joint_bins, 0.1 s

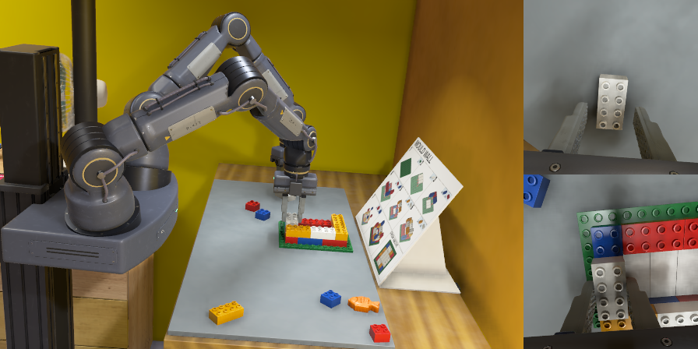R joints -32 74 13 66 -34 59 -34, 470 161 66, 0 0 -100, 100 7 0, 31. L joints 27 38 -7 92 -19 41 -65, 442 447 61, 0 -1 -100, -72 -70 1, 48. Torso joints 549. Base. Camera 475 -1299 666, -6 95 -32, 99 9 7

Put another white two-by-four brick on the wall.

128 129 128 128 128 127 128 41 128 128 128 128 128 128 128 110 128 128 128 128
